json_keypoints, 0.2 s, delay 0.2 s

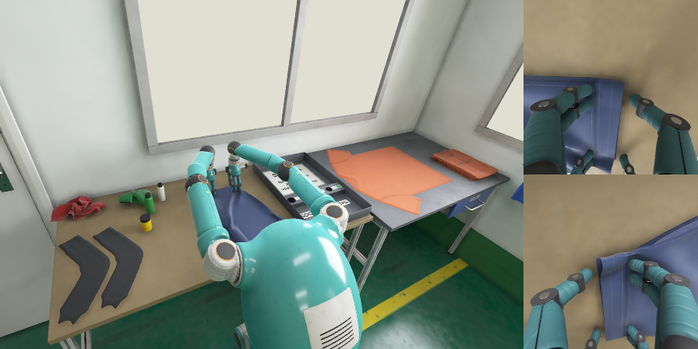R 677 -67 820, -2 1 -100, -100 1 2, 51, tips 0 -35 146, 12 33 146, -12 34 146. L 679 73 821, -3 0 -100, 100 -1 -3, 52, tips 0 35 146, 12 -34 146, -12 -34 146. Base. Camera -443 450 1727, 71 -44 -55, -48 -88 8
{"right": {"points": [679.6, -68.1, 939.7, 712.6, -67.5, 818.9, 641.2, -67.0, 820.5], "thumb": [0.0, -34.9, 145.5], "index": [11.5, 33.5, 146.4], "middle": [-11.5, 33.6, 146.3]}, "left": {"points": [682.5, 72.4, 940.6, 715.2, 72.3, 819.7, 643.2, 72.9, 821.7], "thumb": [0.0, 35.1, 145.9], "index": [11.5, -34.1, 146.4], "middle": [-11.5, -34.0, 146.5]}, "base": [0.0, 0.0, 0.000]}

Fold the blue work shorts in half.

{"right": {"points": [681.8, -68.2, 935.6, 713.8, -67.1, 814.4, 641.5, -66.6, 816.9], "thumb": [0.0, -35.5, 145.6], "index": [11.5, 34.5, 146.8], "middle": [-11.5, 34.2, 146.5]}, "left": {"points": [682.6, 72.6, 937.4, 715.8, 72.5, 816.5, 643.3, 73.2, 818.3], "thumb": [0.0, 35.5, 145.7], "index": [11.5, -34.2, 146.6], "middle": [-11.5, -34.9, 146.5]}, "base": [0.0, 0.3, 0.000]}
